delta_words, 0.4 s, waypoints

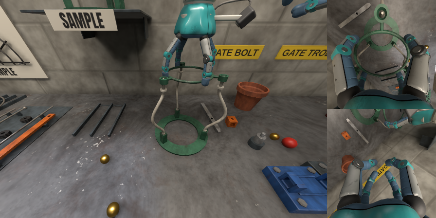R 261 -38 298, -40 76 50, -11 -59 80, 29, tips 0 -22 123, 21 0 123, 0 21 123, -21 0 123. L 67 94 287, 0 100 0, 36 0 -93, 117, tips 0 66 123, 65 0 122, 0 -64 123, -65 0 123. Base. Head 3 37. Camera 329, 0 60 80, 100 0 0

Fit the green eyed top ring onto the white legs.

R right 0 open 1t500501500i500500500m500500500r500500500 L down 9 tipaway 0 close 15t500491502i483500503m500514502r516500503 B500500500
